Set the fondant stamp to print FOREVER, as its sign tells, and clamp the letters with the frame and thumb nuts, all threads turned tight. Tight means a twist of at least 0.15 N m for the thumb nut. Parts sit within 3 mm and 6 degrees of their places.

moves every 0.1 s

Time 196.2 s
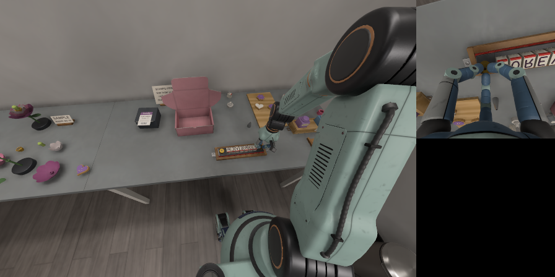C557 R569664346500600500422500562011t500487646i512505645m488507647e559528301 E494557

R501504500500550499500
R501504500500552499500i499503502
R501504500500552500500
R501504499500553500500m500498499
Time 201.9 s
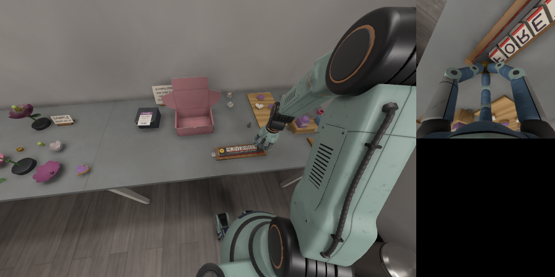C557 R569665346500600500476500597010t500487646i511506645m488508647e559528300 E494557

R501504500500552500500
R501504499500551500500
R501504499499551499500i502503503
R501504499499552499500m501498500
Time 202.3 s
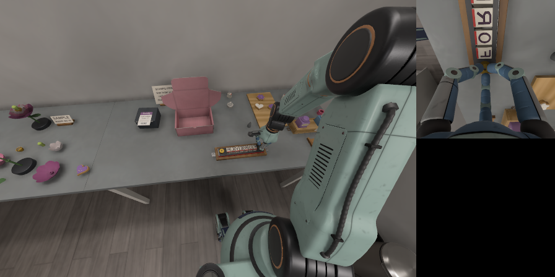C557 R569665346500600500550500586010t500487646i511505646m488507647e559528300 E494557

R501504499500552500500i502504503
R500504499500553500500
R500504499499552500500m501499499
R500504499499552500500i503504503
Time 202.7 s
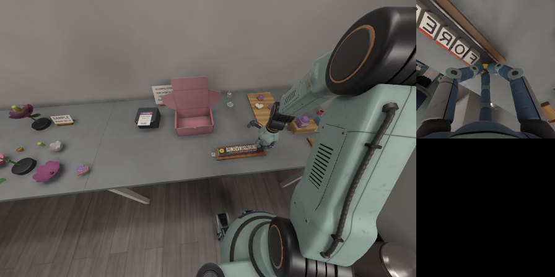C557 R569664346500600500597500526010t500487646i510506646m488507647e559528300 E494557

R500504499500551500500i503504503
R500504498500551500500
R500504499499552500500i504504503m502498498
R499504499499552500500
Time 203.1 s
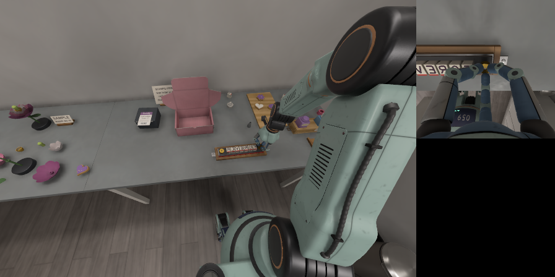C557 R569664346500600501592500461010t500487646i511506646m487507647e559528300 E494557

R499504499500552500500i504505502
R499505499500551500500i504504503m503498499
R500504499500552500500i504504503
R500504500500549500500
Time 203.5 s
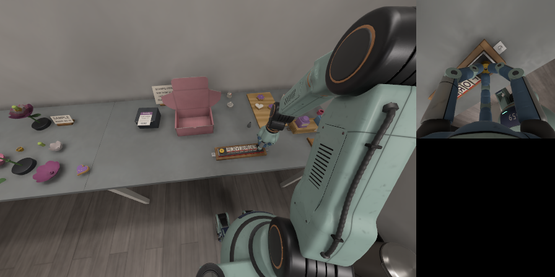C557 R569664346500600501529500404010t500487646i511506647m488507646e559528300 E494557

R500504500500530500500
R500504500499512501500
Rm503498499
R500505500500501500500i504505502
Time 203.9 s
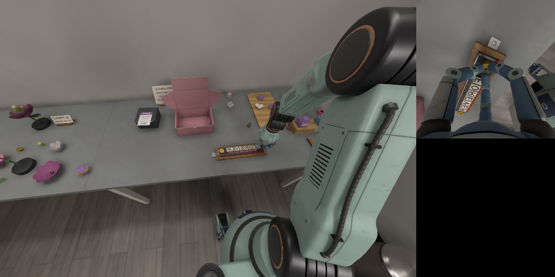C557 R569664346500600500503500400011t500487646i511506647m488507647e559528300 E494557

hold
hold
R500500500i504504503
R500496500500497500500
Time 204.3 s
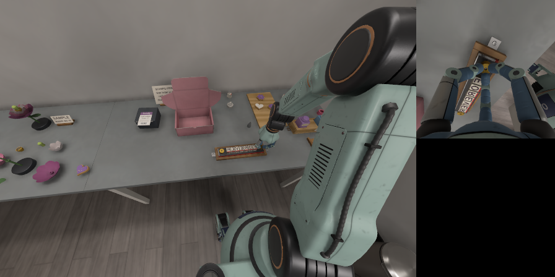C557 R569664346500600500503500400012t500487646i512508647m488507647e559528300 E494557

R500496500500479500500
R500498500500460501500i498498498m499500500
R500500500500451501500i497497498m498501501
R500500500500450500500i497497498
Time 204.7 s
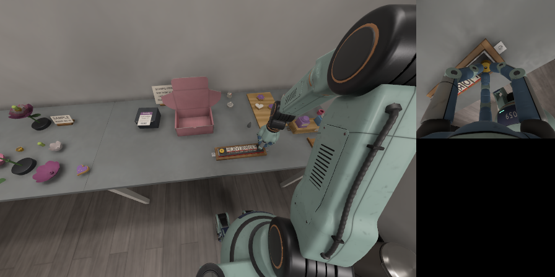C557 R569663346500600500551500414011t500487646i513509647m490506646e559527299 E494557

R500500500500449500500
R500500500500449500500
R500500500500450500500
R500500500499450500500
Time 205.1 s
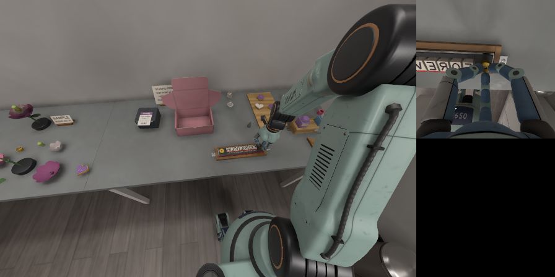C557 R569663346500600500597500474010t500487646i512507647m489506647e559527299 E494557

R500500500499450500500
R500500500500449501500
R500500500500449501500
R500500499500449500500
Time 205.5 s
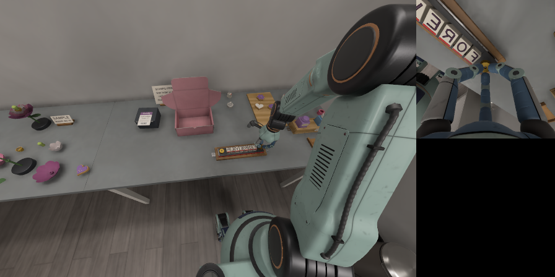C557 R569663346500600500588500548010t500487646i512507647m489506647e559527299 E494557

R500501500500449500500
R500501500499450500500
R500500500499449500500
R500500500500450500500
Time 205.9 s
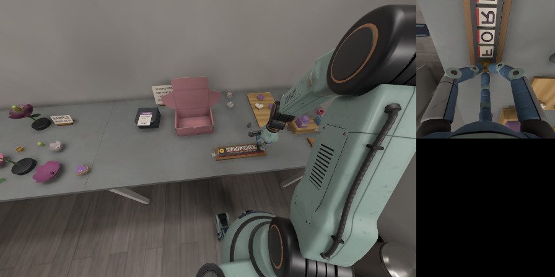C557 R569663346500600500528500596010t500487646i512507647m489506647e559528299 E494557

R500500500500449500500
R500500500500450500500
R500500500499450501500
R500500500499450500500
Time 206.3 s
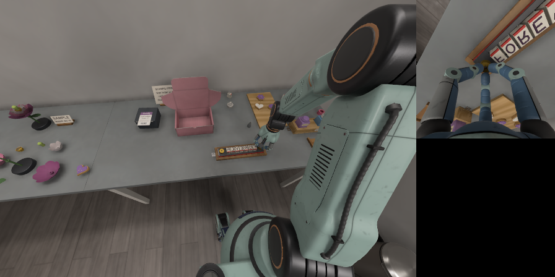C557 R569663346500600500454500589010t500487646i512507647m489506647e559528300 E494557

R500500500500449500500
R500501500500452500500
R500504500500471500500
R500508500500493500500
